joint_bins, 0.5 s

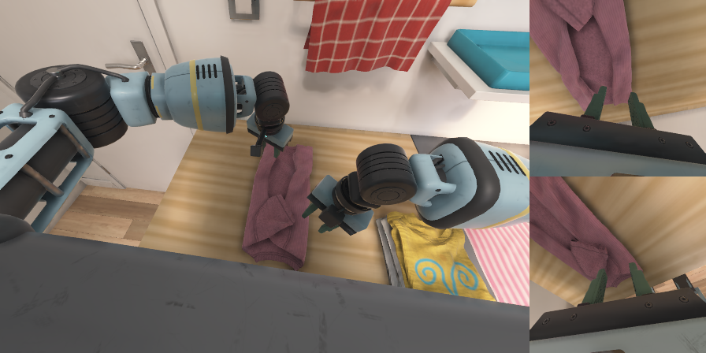R joints 100 41 -88 130 78 -75 -60, 359 -86 103, 1 27 -96, -53 -82 -24, 40. L joints 112 18 -97 87 76 -78 46, 564 49 112, 24 1 -97, 43 89 11, 40. Torso joints 433. Base. Head 8 55. Camera 171 10 533, 57 8 -82, 14 -99 0

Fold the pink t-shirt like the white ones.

128 123 129 137 124 115 185 101 131 150 125 167 137 133 90 99 128 128 128 128 128 128
